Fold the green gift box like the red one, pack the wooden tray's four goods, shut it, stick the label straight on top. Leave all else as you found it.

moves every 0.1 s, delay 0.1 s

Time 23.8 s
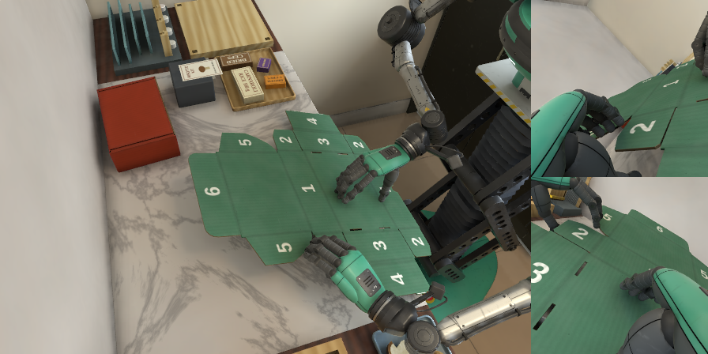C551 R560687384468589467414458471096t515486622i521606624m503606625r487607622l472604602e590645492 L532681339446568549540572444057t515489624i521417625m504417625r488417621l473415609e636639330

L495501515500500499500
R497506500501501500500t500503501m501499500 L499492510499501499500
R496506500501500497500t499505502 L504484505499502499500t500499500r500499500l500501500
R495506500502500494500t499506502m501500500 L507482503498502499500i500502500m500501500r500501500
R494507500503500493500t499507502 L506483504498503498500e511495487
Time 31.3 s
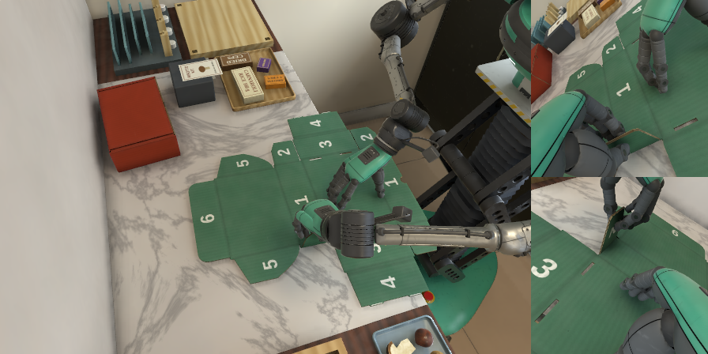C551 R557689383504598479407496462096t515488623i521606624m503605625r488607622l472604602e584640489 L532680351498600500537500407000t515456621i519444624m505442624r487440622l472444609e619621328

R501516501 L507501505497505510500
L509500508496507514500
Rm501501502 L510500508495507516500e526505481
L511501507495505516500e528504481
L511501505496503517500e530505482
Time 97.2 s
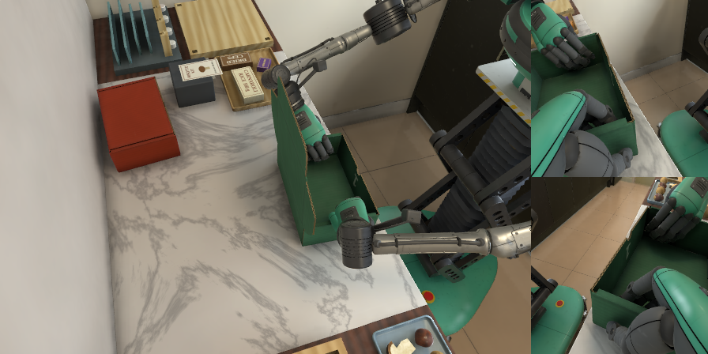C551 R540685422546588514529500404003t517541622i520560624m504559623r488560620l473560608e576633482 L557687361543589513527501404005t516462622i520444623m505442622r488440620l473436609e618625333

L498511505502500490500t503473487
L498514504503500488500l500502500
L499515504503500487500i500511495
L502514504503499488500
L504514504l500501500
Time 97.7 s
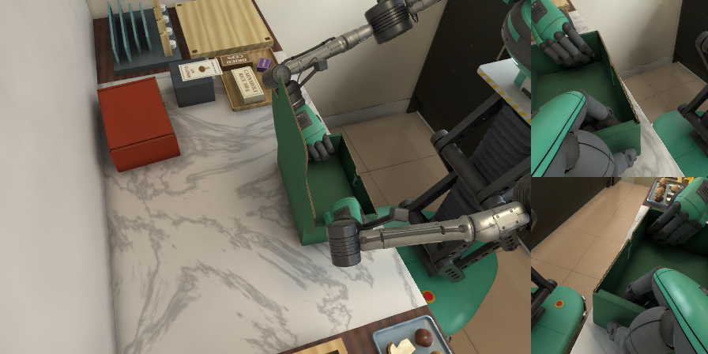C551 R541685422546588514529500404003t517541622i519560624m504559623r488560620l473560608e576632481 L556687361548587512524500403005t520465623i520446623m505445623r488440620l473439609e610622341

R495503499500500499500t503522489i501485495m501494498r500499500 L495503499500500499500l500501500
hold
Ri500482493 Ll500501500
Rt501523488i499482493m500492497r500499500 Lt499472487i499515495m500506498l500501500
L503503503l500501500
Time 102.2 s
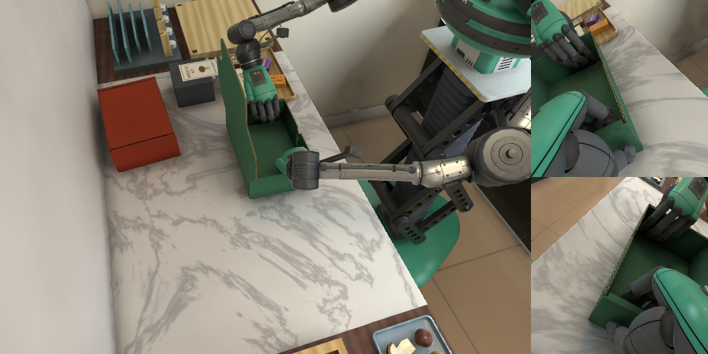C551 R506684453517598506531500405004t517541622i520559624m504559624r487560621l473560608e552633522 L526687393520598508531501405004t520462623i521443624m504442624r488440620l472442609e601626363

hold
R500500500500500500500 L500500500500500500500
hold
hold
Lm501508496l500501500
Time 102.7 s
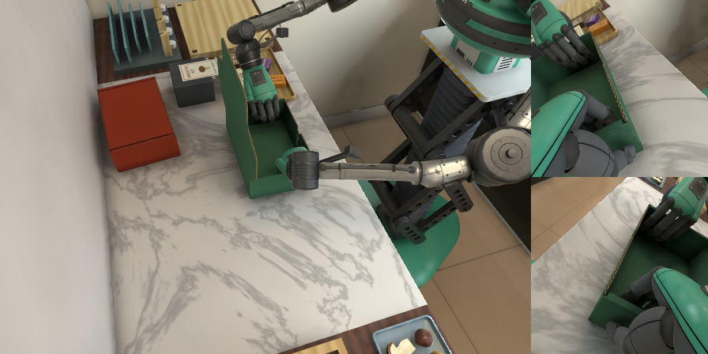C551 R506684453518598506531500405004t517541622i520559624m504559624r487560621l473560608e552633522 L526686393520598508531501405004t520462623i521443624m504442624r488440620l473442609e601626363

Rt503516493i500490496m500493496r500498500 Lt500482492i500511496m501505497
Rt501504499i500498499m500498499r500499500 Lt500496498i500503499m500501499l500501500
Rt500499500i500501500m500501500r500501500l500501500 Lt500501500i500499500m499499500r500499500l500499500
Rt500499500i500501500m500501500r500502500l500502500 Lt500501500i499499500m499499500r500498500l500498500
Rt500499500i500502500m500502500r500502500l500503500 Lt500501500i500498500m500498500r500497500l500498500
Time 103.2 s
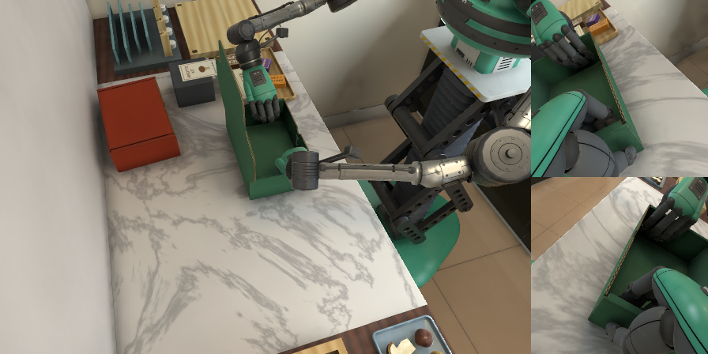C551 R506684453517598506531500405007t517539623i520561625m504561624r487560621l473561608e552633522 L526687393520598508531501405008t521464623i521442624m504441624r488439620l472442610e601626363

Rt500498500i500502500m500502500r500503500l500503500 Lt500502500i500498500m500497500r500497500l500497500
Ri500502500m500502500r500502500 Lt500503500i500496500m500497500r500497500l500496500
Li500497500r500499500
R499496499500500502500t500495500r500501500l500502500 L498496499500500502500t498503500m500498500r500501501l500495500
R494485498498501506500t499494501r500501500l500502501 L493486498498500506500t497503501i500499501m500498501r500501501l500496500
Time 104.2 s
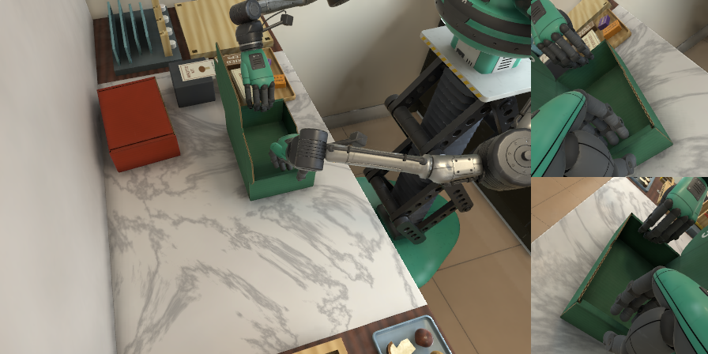C551 R499669451497600499530500405020t515530625i520564626m504564625r487565621l473567609e551631529 L518673390498600500530500405020t516471624i521436625m504436625r487435622l473433610e605622358

R495499508 L498495490499500504500
R497505507 L501504491
R499509503 L501509495
R500511501 L500511499
R501512500 L500513500
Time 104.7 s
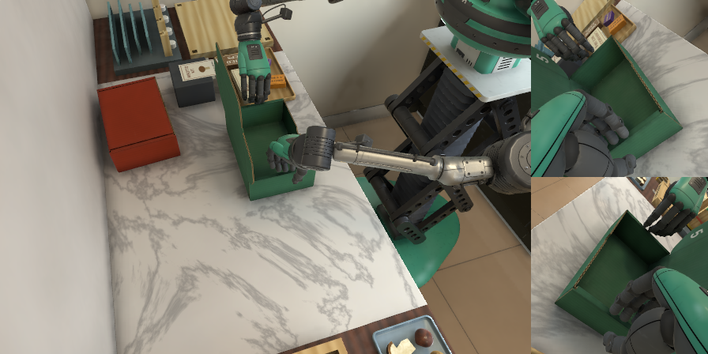C551 R497670454493600497530500405020t515529624i521564625m504564625r487565621l473567609e552632530 L517672386493600498529501404020t516471625i521436625m504435625r487435621l473433610e606622357

R500514501 L500517499i500498501
Ri500502501
Ri500503501 Li501495502
Ri501504501 Li501494502
Ri501505502 Li501493503
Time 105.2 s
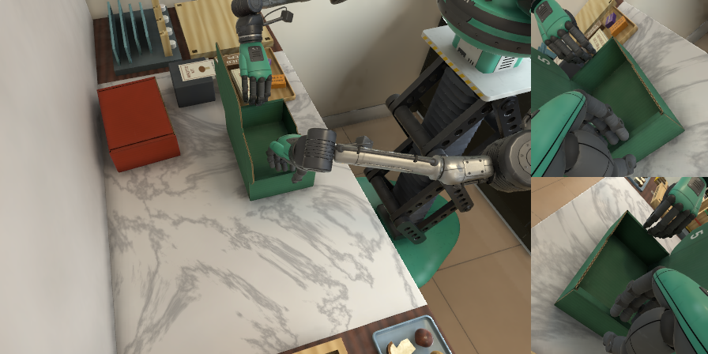C551 R497670453493600496530498405019t515529624i520562624m504564625r487565621l473567609e552632530 L517672387492600500530502404019t516471625i521439624m504435625r487435621l473433610e606623357

R498508502 L501511496i501492503
R497494502i501506502 L500495495
R496483503502503500500t500496500i501510502m500505500r500504501l500504500 L500480494497500501500t499504500i501488502m500497500r500496500l500496500e506489490
R496481507501511501500t500490500i500512500m500510500r500510501l500510500 L504470490496500512500t499510500i500487500m500491500r500491500l500490500
R498489514501519502500t500485500i500512499m500514500r500515500l500515500 L513470484494500521500t499514500i500488499m500486500r500488500l500487500
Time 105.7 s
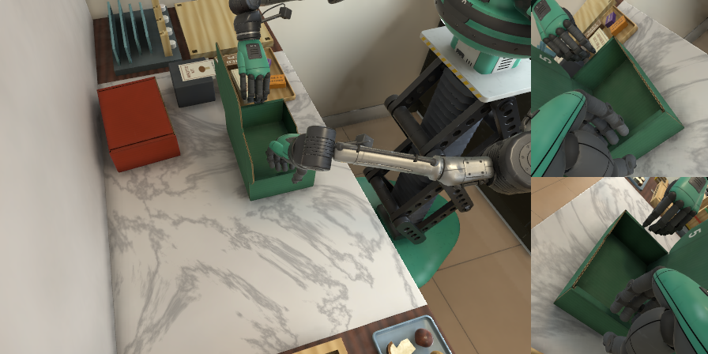C551 R495666454493600498526500403027t515527624i522571626m504567625r487568622l473570609e552631532 L517667385490599497530500405027t515473625i522428627m503433625r487433621l473431610e610620353

R498498519501525502500t500483500i500513499m500516500r500515500l500516500 L518472480493499526500t500517500i499488499m501484500r500487501l500484500
R497502521501528502500t500484500i500513500m500515500r500514500l500514499 L518473478492499528500t500515499i500490499m501485500r500486500
R495505521501528502500r500510500 L516476478492500528500t500510500m500491500r500489500
R493506521501528502500m500505500 L513480480493500525500i500497500l500497499
R494507521501529502500l500501500 L509485485495500519500l500497499
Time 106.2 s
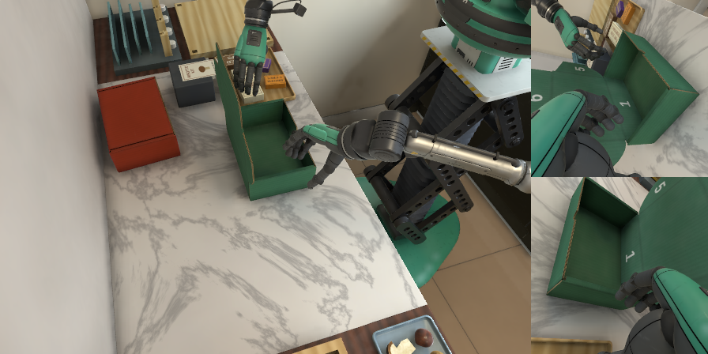C551 R493666465491599504478502402069t515505624i521589626m504588625r487589622l472591609e560634545 L524652373445581483530500405067t515494624i521413625m504412625r487413622l472412610e638613341

R494506521501529503500 L506489490497500513500
R495505521501528503500 L503494495498500506500l500499500
R495505521501528502500 L501499498
R494506521501529502500 L500500499500500500500
R494506521501529502500
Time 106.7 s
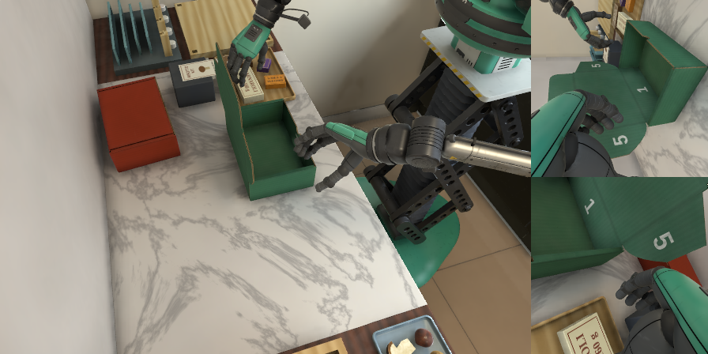C551 R490669477491599511431501427070t515504624i521589626m504589626r487590622l473591609e567636551 L526647370433571479529499404068t515495625i521412625m504412625r487411622l472410609e644609340

R495505520501527502500
R495504518501524502500
R497504514501519501500
R498503509501513501500
R499501504501507500500
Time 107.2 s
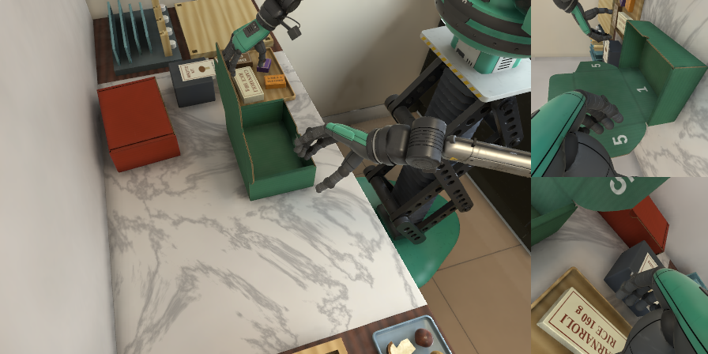C551 R487672486494599515407500463070t515504624i521589626m504589626r487590622l473591609e569639550 L526647370433571479530500404068t515495625i521412625m504412625r487411622l472410609e644609340

hold
R500500500
hold
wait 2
R501500501 L501500501
hold
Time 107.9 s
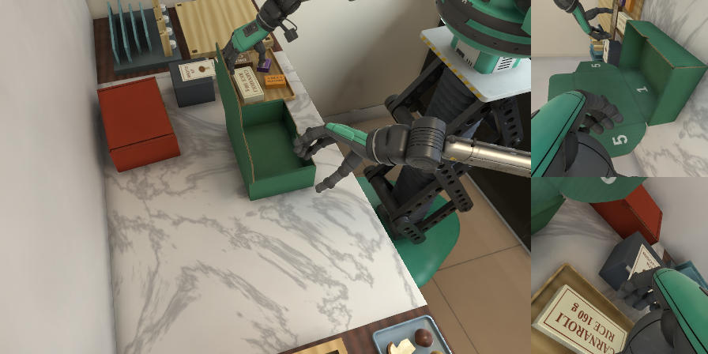C551 R487672487494599516406500467070t515504624i521589626m504589626r487590622l473591609e569640549 L526647370433571479530500404068t515495625i521412625m504412625r487411622l472410609e644609340

R501499501 L501499500
hold
hold
R501512499
R502523498
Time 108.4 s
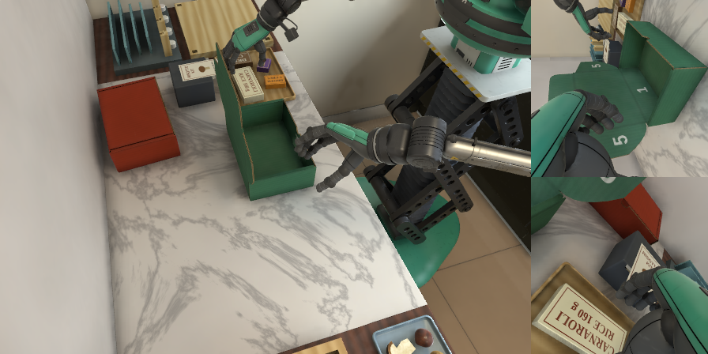C551 R487674487494599516406500467070t515504624i521590626m504589626r487590622l473591609e570640550 L526647370433571479530500404068t515495625i521412625m504412625r487411622l472410609e644609340

R503526497
R501523498
R501521500
R500518500
R500511500
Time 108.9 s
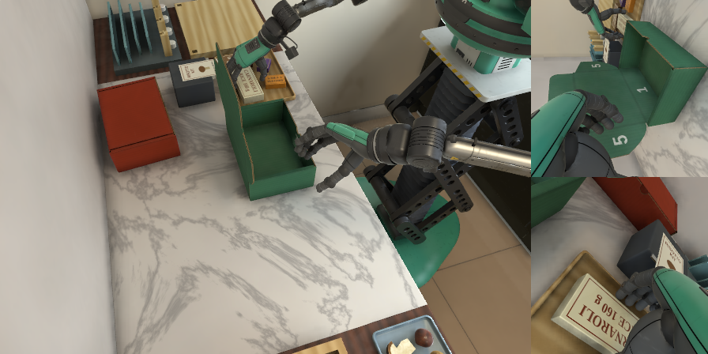C551 R488686487495599516406500467070t515504624i521589626m504589626r487590622l473591609e573643548 L526647370433571479530500404068t515495625i521412625m504412625r487411622l472410609e644609340

hold
hold
Rt500503500i500499500m500497500r500497500l500497500
Rt500505500i500497500m500495500r500495500l500495500
Rt500505500m500495500l500497500
Rt500505500i500497500m500495500r500495500
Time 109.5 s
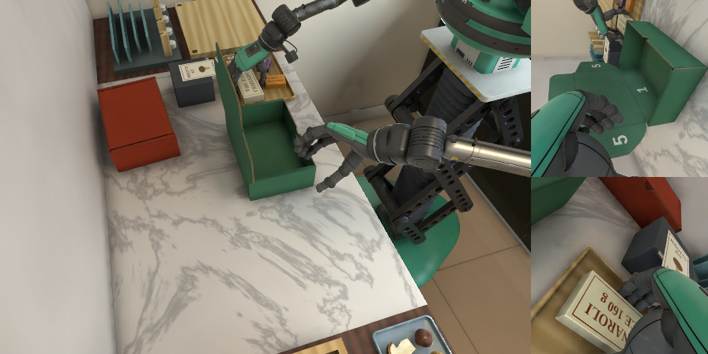C551 R488687486494599516406500467065t515507624i521588626m504586626r487586622l473584611e573643548 L526647370433571479530500404068t515495625i521412625m504412625r487411622l472410609e644609340

Rt500504500i500497500m500501500r500495500
Rt500504500i500496500r500495500l499503498
Rt500499500i500496500r501500500l499508498
Ri500501500r500501500
Rt500505500i499500500m500498500r500499500
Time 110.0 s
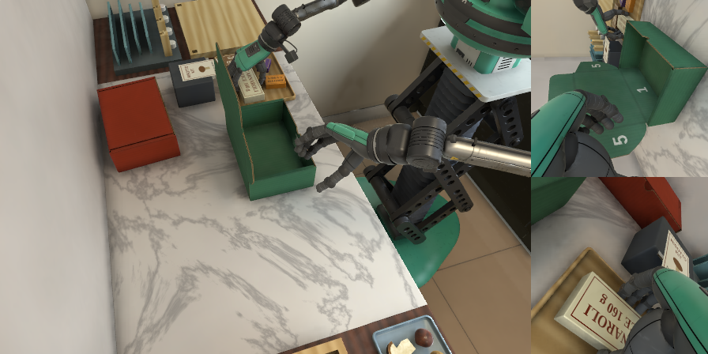C551 R488687487494599516406500467061t515509624i521584626m504586626r488583622l473587610e573643548 L526647370433571479530500404068t515495625i521412625m504412625r487411622l472410609e644609340

Rt500510500i500497500m500497500r500499500
Rt500513499i500494499m500496499
Rr500498500
Rt500512499i500493500m500496500l500499500
hold
hold
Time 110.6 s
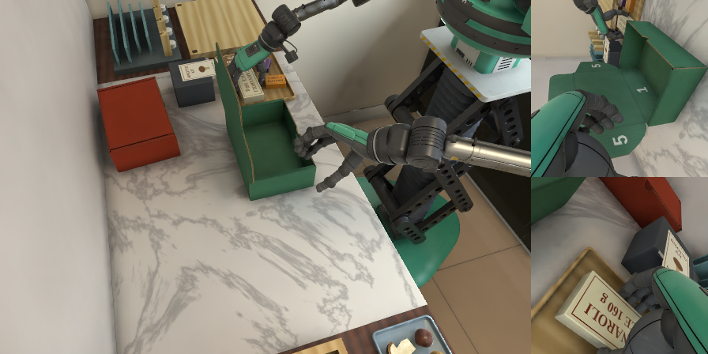C551 R488687487495599516406500467057t516512624i521584625m504584625r487584622l473590609e573643548 L526647370433571479530500404068t515495625i521412625m504412625r487411622l472410609e644609340

R500483500m500497499l500498500
R500467500
R501458497
R502459494500498500500e488490501
R503470491500490500500l500499500e490490504
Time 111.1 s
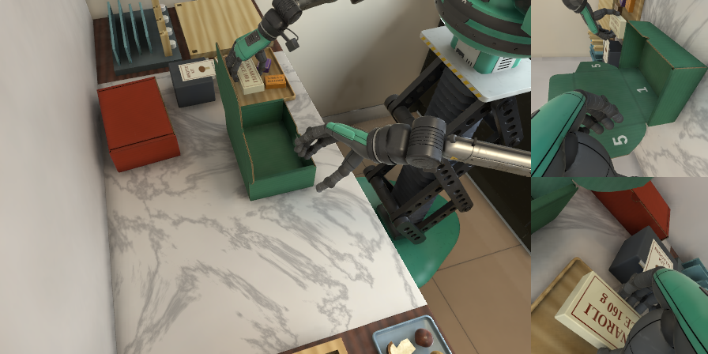C551 R488674486494599516406500467057t516512625i521584626m504584625r487583622l473587609e569640549 L526647370433571479530500404068t515495625i521412625m504412625r487411622l472410609e644609340

R503484490500482500500e494491507
R503492488500477500500e496492508
R504493486500475500500l500499500
R505494484500474500500
R505494483500474500500
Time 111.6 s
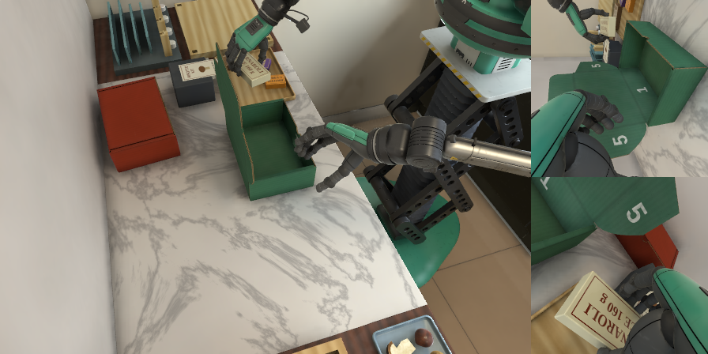C551 R490666479488598513425500434057t516512625i521584626m504584625r487583622l473586609e567636552 L526647370433571479530500404068t515495625i521412625m504412625r487411622l472410609e644609340

R505495482500474499500
R505495483500475499500l500499500
R505495483499475500500
R505495483500474500500
R505495483500474500500
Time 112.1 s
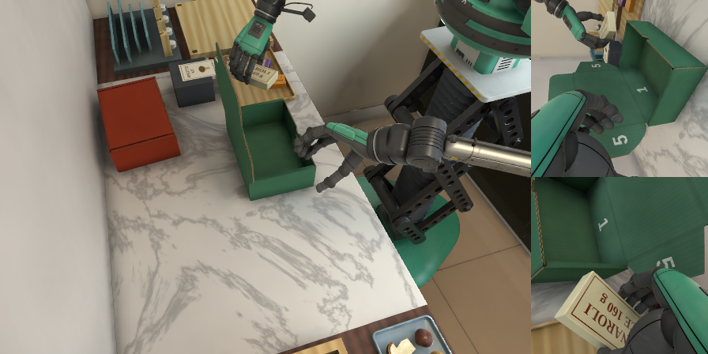C551 R493664469484598506464500407057t516512625i521584626m504584625r487583622l473584609e562633550 L526647370433571479530500404068t515495625i521412625m504412625r487411622l472410609e644609340

R505495481500475499500l500499500
R506497475500479499500
R507497467500483500500
R510499458500487500500
R511500451500489500500
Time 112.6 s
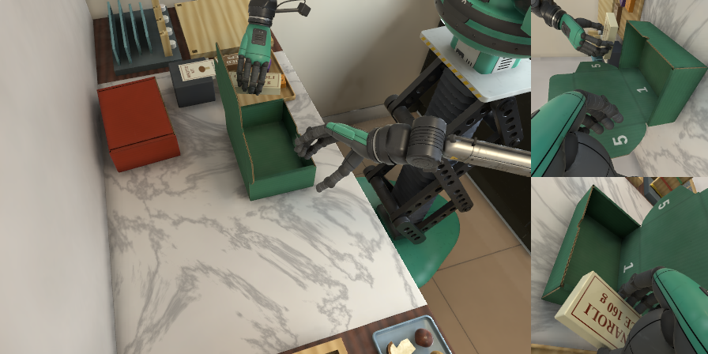C551 R496662455483599500503500400057t516512625i521584626m504584625r487583622l473583609e555632538 L526647370433571479530500404068t515495625i521412625m504412625r487411622l472410609e644609340

R511501447500491500500
R511501446499491500500
R511501447499491501500
R511501448500491501500
R512504448500491500500
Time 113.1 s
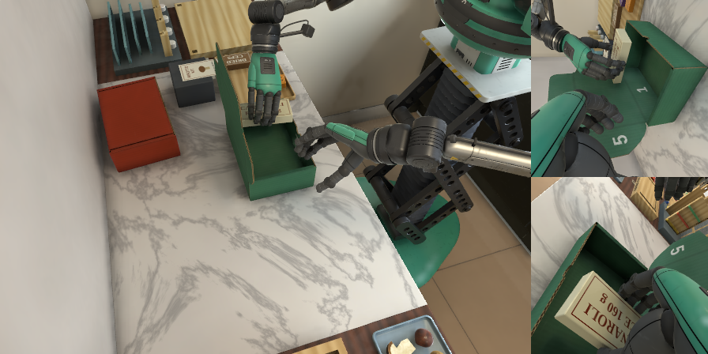C551 R503664427483599497521500402057t516512625i521584626m504584625r487583622l473583609e550631515 L526647370433571479530500404068t515495625i521412625m504412625r487411622l472410609e644609340

R511510452499492500500
R507526469499495501500
R503541488
R500542500500500500500
R500533502
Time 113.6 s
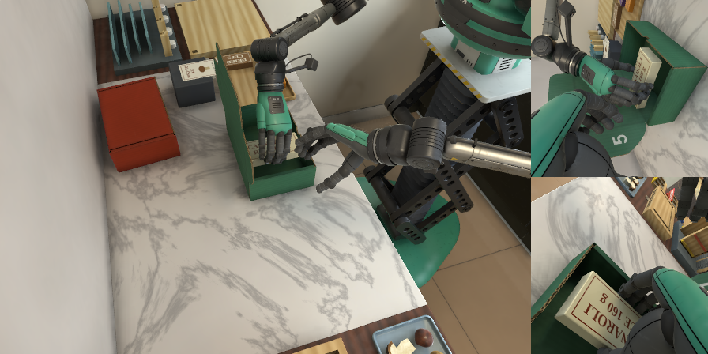C551 R507677409484599495530500405057t516512625i521584626m504584625r487583622l473583609e552633502 L526647370433571479530500404068t515495625i521412625m504412625r487411622l472410609e644609340

R500523501
R501518500t499509499i499495499m500498500l500499500
R500510500t500503500i500498500m500499500r500499500
Rt500499500i500501500m500501500r500501500l500501500
Rt500499500i500502500m500502500r500502500l500502500
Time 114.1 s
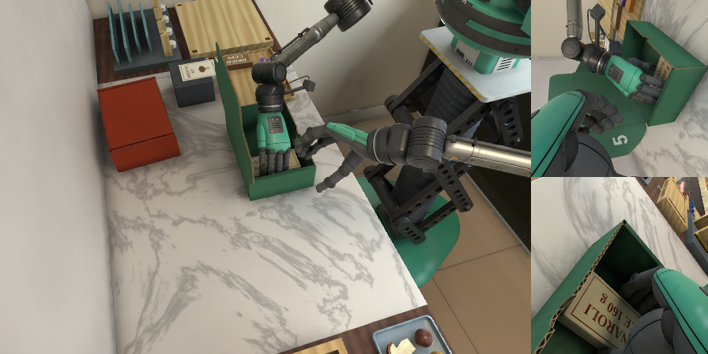C551 R507687410484599495530500405058t516511625i521584625m504584625r487583622l473583609e554634501 L526647370433571479530500404068t515495625i521412625m504412625r487411622l472410609e644609340

Rt500499500i500502500m500502500r500503500l500503500
Rt500498500i500502500m500503500r500503500l500503500
Rt500493500i500505500m500505500r500506500l501504500
Ri500505500l501504500
Ri500503500
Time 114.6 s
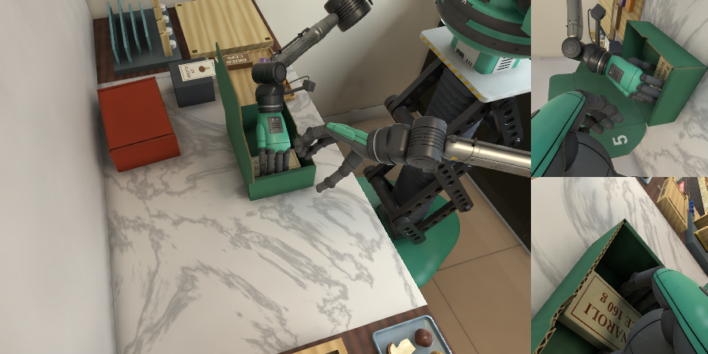C551 R507687410484599495530500405070t516504625i521590626m504590625r487590622l473589609e554634501 L526647370433571479530500404068t515495625i521412625m504412625r487411622l472410609e644609340

Rl499503499
Rl499503499
hold
hold
R500482500
R500463500
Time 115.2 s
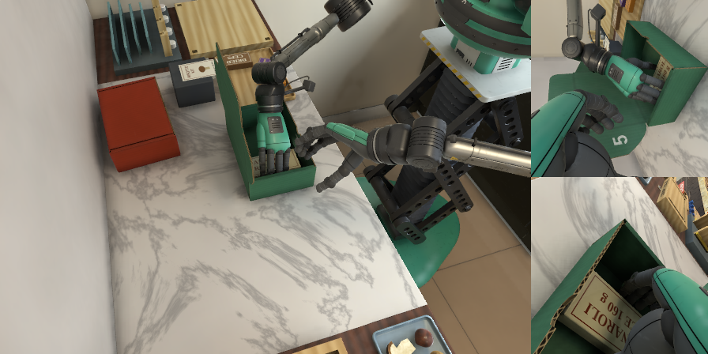C551 R507687410484599495530500405073t516503625i521591626m504590625r487591622l473593608e554634501 L526647370433571479530500404068t515495625i521412625m504412625r487411622l472410609e644609340

R500452500
R500451503
R495461519
R491475536
R488489547
